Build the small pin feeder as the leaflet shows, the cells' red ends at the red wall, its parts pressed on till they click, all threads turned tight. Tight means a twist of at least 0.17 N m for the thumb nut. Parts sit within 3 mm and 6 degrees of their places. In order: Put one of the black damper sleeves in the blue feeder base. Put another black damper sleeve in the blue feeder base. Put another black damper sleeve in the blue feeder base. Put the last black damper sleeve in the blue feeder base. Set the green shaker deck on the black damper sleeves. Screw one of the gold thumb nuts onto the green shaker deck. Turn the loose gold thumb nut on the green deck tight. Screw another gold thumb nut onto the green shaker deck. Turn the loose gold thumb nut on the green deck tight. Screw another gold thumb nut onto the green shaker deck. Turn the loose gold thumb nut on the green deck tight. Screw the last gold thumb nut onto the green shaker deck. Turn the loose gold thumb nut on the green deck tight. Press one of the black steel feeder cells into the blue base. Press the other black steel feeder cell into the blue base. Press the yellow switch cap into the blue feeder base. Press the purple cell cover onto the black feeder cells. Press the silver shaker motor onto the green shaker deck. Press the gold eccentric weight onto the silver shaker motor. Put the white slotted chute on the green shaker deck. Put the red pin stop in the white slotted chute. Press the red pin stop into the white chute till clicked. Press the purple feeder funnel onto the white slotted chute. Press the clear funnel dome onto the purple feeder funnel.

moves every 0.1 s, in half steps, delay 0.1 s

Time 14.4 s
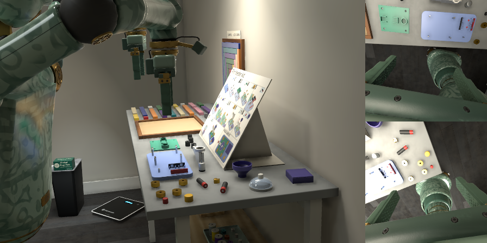C512 R490539484500600500502500400110e466484415 L463528565499600499502499400110e400464598

hold
R498500501
R497500502503500501500
R493500507505502504500 L497498499
R488500512509504506500e500500496 L497498499
R484498517512506509500e499498494
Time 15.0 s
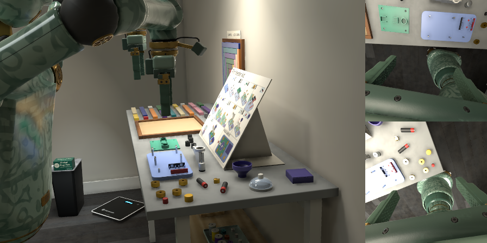C512 R489539486497600504500504400110e466485415 L463528565499600499502499400110e399464598

R479498520516508511500e499500491
R475498525519512516500e501506486
R472494531521514520500e503508489
R468488536525516522500e502506487
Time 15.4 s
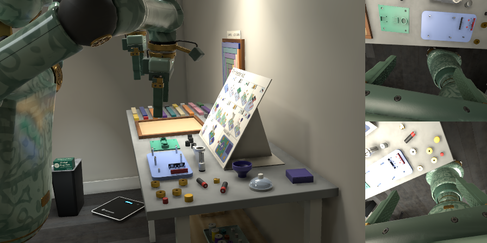C512 R484539491486597518491517402110e466486413 L464528565499600499502499400110e399465598

R464482541529520524500e502508485
R465476542530524531500e502510480
R465468547534528536500e502510480
R468456550536532539500e502510480
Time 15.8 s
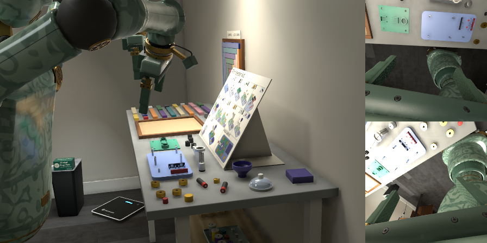C512 R476534501472586543468534411110e466487409 L463528565499600499502499400110e399464598

R472446550536536544500e502514476
R479436550536540551500e503516477
R490426546535544558500e500516474
R504416542536548562500e498514471
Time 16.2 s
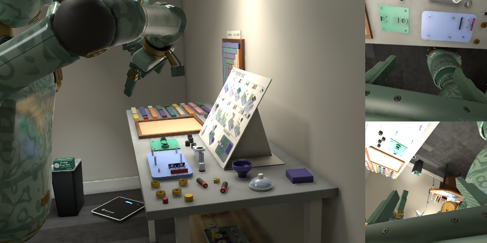C512 R472520512462558572431535436110e466490404 L463528565499600499502499400110e399465598

R519414535535550568500e498514471 Le499498498
R535412526532552574500e500516469
R553418514528554581500e500520469
R572426503528556584500e498518471
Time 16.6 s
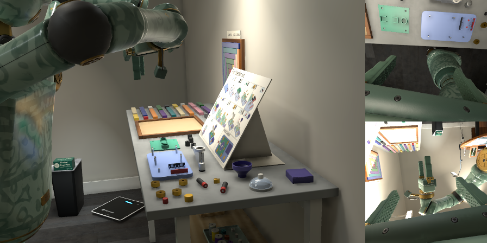C512 R479501517474520595403498474110e466492398 L463528565499600499502499400110e399464598

R585440490527556589500e496520467
R596456477525556595500e495516468
R602478463520554598500e494516471
R603504453518552599500e496522470
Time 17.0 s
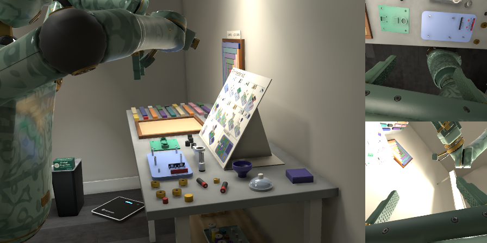C512 R500492513510497599424435506110e464495392 L463528565499600499502499400110e399464598

R598528445518554602500
R589554439514552604500
R571570433512550603500e491514473
R549588430508548601500e489516471
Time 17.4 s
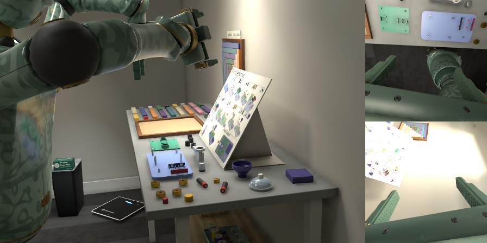C512 R519503500546510588496401513110e463499386 L463528565499600499502499400110e399464597

R526600428503548601500e488510472
R505606427499548599500e490506480
R481602427494546593500e489500481
R461594428487544586500e490500483
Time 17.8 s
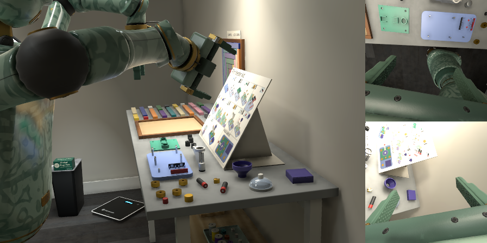C512 R521525484553548570567426500110e460501380 L463528565499600499502499400110e399464598

R446580430483542576500e491494489
R438566433481538568500e492494491
R434550435477534559500e493494493
R433538436475530551500e493488497
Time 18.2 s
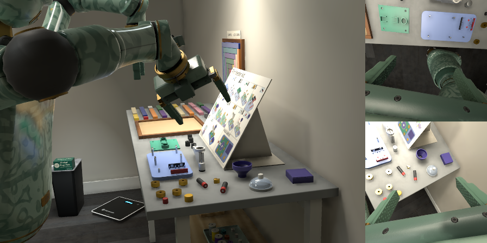C512 R508540469536580547593468483110e458501377 L463528565499600499502499400110e399464597

R435528436473528544500e492486495
R439522439474524537500e494494494
R444514443475520532500e494494494
R450506449475518527500e496492498
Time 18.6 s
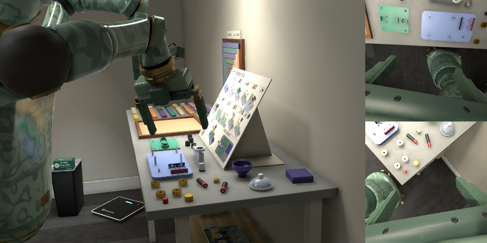C512 R494546456517595526595491469110e456500375 L463528565499600499502499400110e399464598

R453502454476516522500e497492499
R461500458478512518500e496492498
R467498462481510514500e496492498
R473496467483508510500e497494499
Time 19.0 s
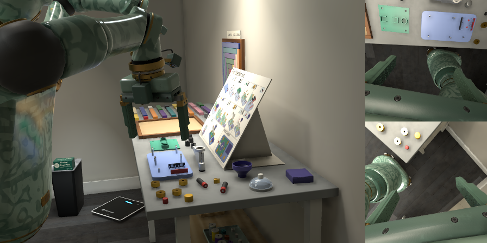C512 R485546446505599509592499460110e455498375 L463528565499600499502499400110e399464597

R478494476486506508500e499498498
R484494482490504506500e499496498
R489496486493502504500e497496499
R492498491495502503500e499498498
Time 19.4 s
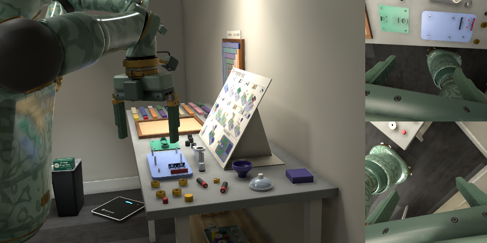C512 R482545442501600501590500457110e454498374 L463528565499600499502499400110e399464598

hold
hold
hold
L499498503
L504494514498498497500
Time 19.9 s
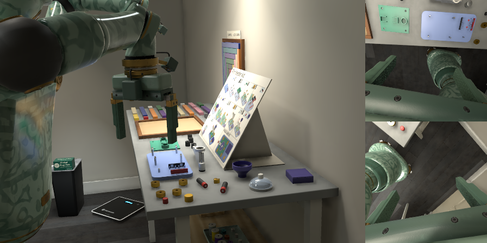C512 R481545441500600500590500456110e455498374 L463528565499600499502499400110e399464598

L508490533498494492500
L512486554495488489500
L514484573493486485500
L514486592491484485500
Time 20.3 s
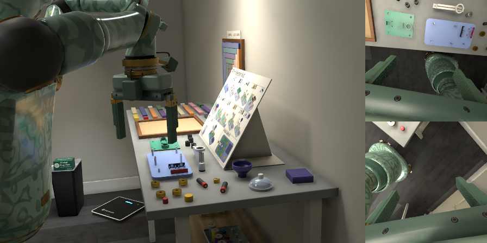C512 R481545441500600500590500456110e455498374 L466526576508600495509495401110e394470603

L510494609490480483500
L508508620490480483500
L505526623489482486500e472588546
L506548621487484489500e485598544
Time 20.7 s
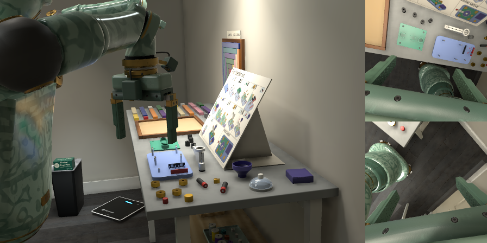C512 R481545441500600500590500456110e455498374 L469527601521597488522483404110e386486613

L509570610487486494500e502602538
L514588595490490499500e520604532
L524600574492498502500e536602525
L536604551495504508500e554590516
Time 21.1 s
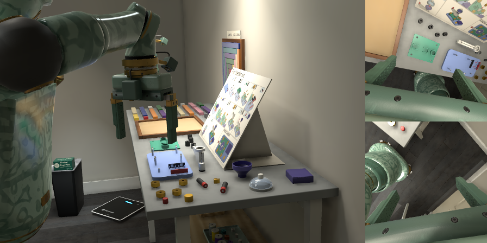C512 R481545441500600500590500456110e454498374 L473545621524595479527473407110e390508620

L547600530499508510500e571576506
L555590513505514511500e580566500
L558574502510518513500e586548492
L559552497515518512500e585526486
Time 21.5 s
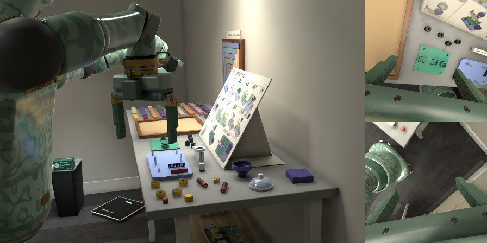C512 R481545442500600500590500456110e455498374 L485565625513597479519477405110e407523620

L557534493517518513500e585510481
L552520494519518512500e574500478
L545506496520516509500e565494479
L537496499519514507500e551490480
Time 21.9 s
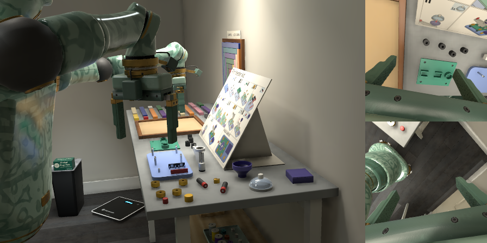C512 R482545441500600500590500456110e455498374 L496570623503600491508491401110e423523615

L529492501516510504500e540490485
L517492501511506503500e524492490
L509494499505504501500
hold
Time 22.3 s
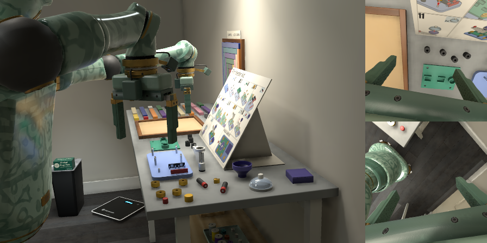C512 R482545441500600500590500456110e455498374 L501568624500600499502499400110e429522612

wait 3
L498498501
hold
L497498499
hold
hold
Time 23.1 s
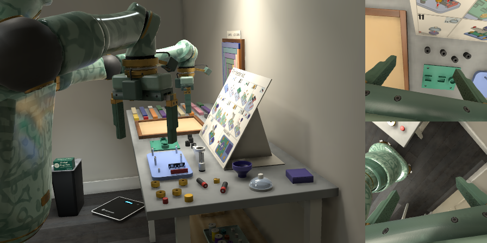C512 R481545441500600500590500456110e455498374 L501568624500600500502500400110e429522613

L500516500500500500460
L500536500500500500460
L498558501501500502460
L498568501
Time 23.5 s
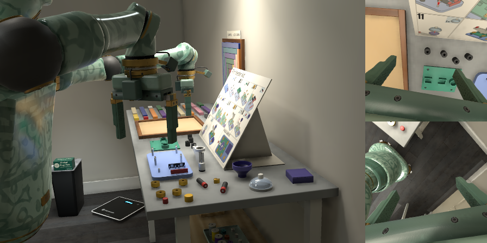C512 R481545441500600500590500456110e455498374 L501574624500600500502500400110e429524612

L500560500502500499500
L500542500
L498520501500500500460
L497504499500500500463
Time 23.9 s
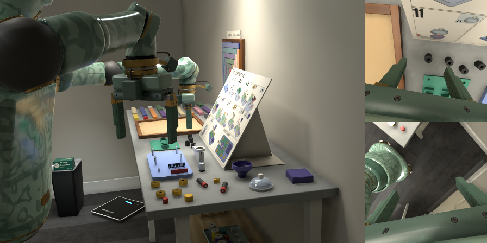C512 R481545441500600500590500456110e455498374 L501585624499600500502500400056e429528612

L499498498
hold
hold
hold
L502508496
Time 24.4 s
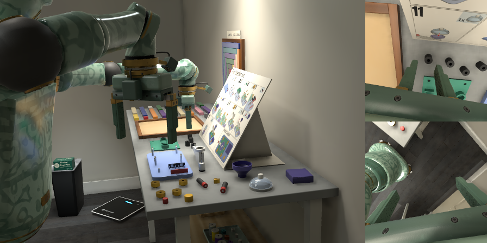C512 R481545441500600500590500456110e455498374 L501586624500600500502500400033e429528612

L505520492
L504534495
L501540497
L499534498
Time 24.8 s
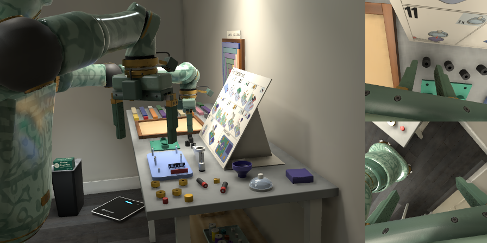C512 R482545441500600500590500456110e455498374 L502591623499600500502500400033e430530611

L498524501
L498512501
hold
hold
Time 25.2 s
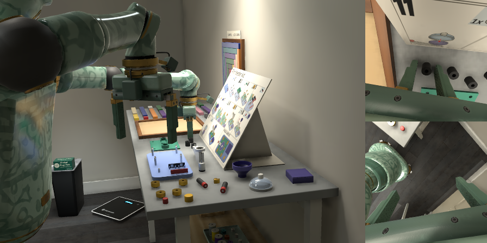C512 R481545441500600500590500456110e455498374 L501596623499600500502500400033e430532611

L500498500500500500467
hold
hold
hold
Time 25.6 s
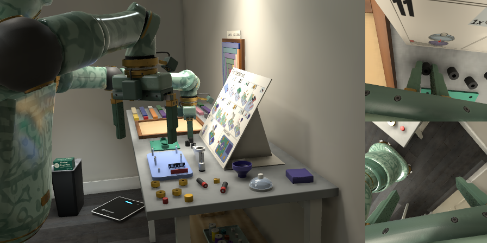C512 R481545441500600500590500456110e455498374 L502596623499600500502500400017e430532611

L499496498
L499482498
L497466495
L485456472500502500500
L471456445
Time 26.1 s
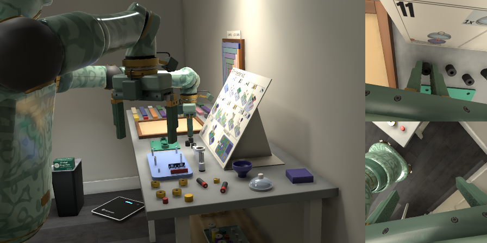C512 R482545441500600500590500456110e455498374 L501591621500600500502500400017e428529612

L459466425500504500500
L454476413498504501500
L454482409498504501500
L453482407498504501500
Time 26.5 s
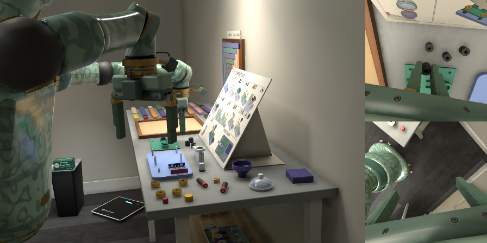C512 R481545441500600500590500456110e455498374 L492584605500600501499501400017e419526616

L453482407498506501500
L453482407
L453482407498504501500
L453482407498504501500
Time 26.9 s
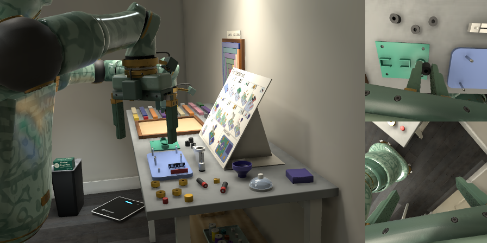C512 R481545441500600500590500456110e455498374 L482580585501600501496501400017e416525618

L455488411498504501500e512490497
L458496420498504501500e519494493
L468506440498504501500
L480514463
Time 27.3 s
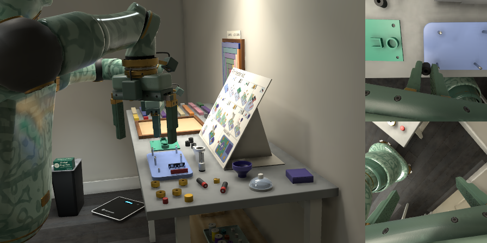C512 R482545441500600500590500456110e455498374 L472579568500600501493501400017e419524617

L491512482
hold
L499500498
hold
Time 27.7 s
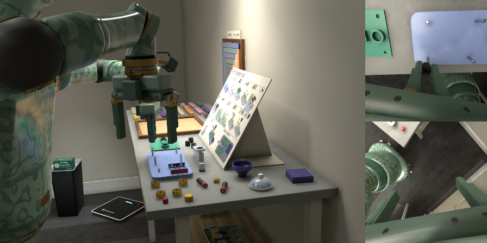C512 R481545441500600500590500456110e455498374 L470581564500600500492500400017e419525616

hold
R500502500 L500502500
Re497496499 Le501492497
Re496490500 Le500482496
Re495488499 Le499478494
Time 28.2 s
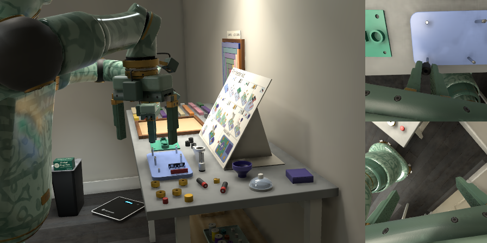C512 R482545441500600500590500456110e454497375 L470581564500600500492500400017e419523616

Re495488499 Le499478494
R499502498e493488500 Le499476494
R499500498e493488500 L498500501e497476495
Re494486501 L498498501500500500500e497478495
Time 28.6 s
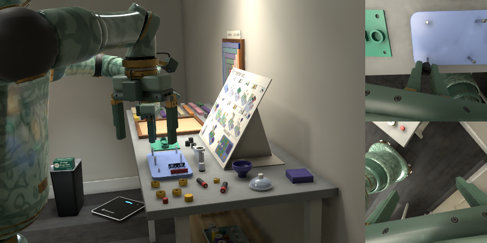C512 R481546441500600500590500456110e453494375 L470581564500600500492500400017e419517615

Re496488500 Le499484494
R500498500 L498498501
Re497496499 Le499492498
hold
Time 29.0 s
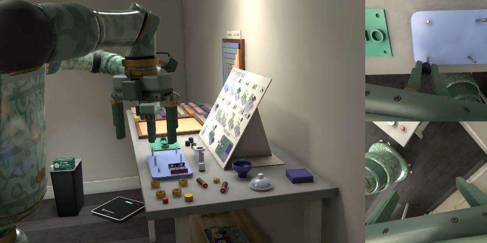C512 R481546441500600500590500456110e452492375 L470581564500600500492500400017e418515614

hold
hold
L500498500
hold
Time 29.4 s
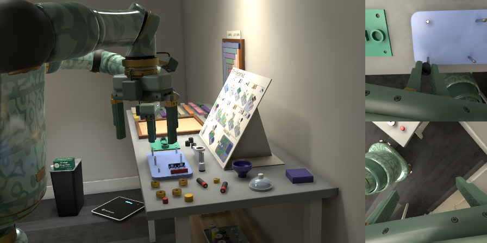C512 R482545441500600500590500456110e452492375 L470581564500600500492500400017e418515614

L500498500
hold
L500498500502502499500
hold
L499498498500500500500
hold
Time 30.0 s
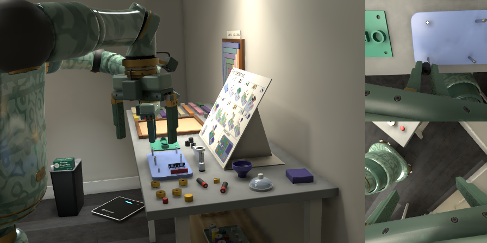C512 R482545441500600500590500456110e452492375 L470581564500600500492500400017e419515614

hold
L499506498
L498516492
L496522493
L498520497
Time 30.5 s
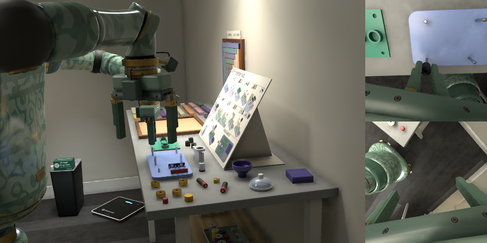C512 R482545441500600500590500456110e452492375 L470584563500600501492501400017e419516614

L499518498
L498516501
L498510501
hold
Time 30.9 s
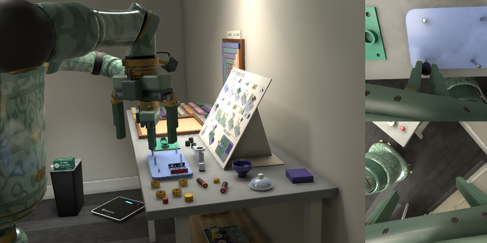C512 R482545441500600500590500456110e452492375 L470587563500600500492500400017e419517613

L500500500
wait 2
L500504500
L500514500
L497522499
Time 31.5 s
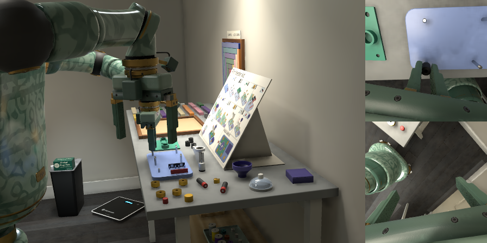C512 R481545441500600500590500456110e452492375 L470588563500600500492500400017e420518613

L497524499
L500516500
hold
hold
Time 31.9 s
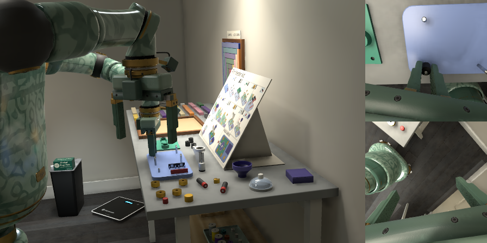C512 R481545441500600500590500456110e452492375 L470592563500600500492500400017e420519613

L498500501500500500516
hold
hold
L499488498
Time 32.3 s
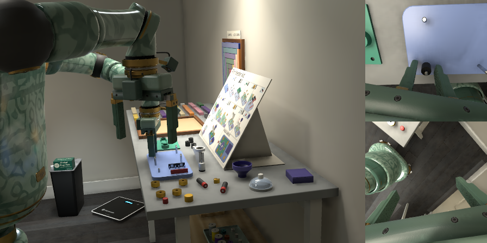C512 R482545441500600500590500456110e452492375 L470592563500600500492500400033e420519613

L499472498
L501448502
L506428506
L518440526500502500500
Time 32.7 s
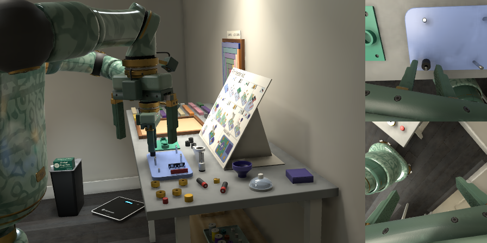C512 R482545441500600500590500456110e452492375 L470584563500600500492500400033e419515614

L542478557500506500500
L555506574500506500500
L558514579500506500500
L558514579500506500500
